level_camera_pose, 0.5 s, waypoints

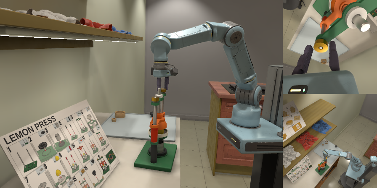R 85 193 983, 0 100 -1, -70 -1 -71, 41. Base. Camera 495, 0 22 98, 100 -1 0
R521548496500600499430499429041 B500500500

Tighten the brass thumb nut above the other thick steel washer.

R526548495500600499532499405041
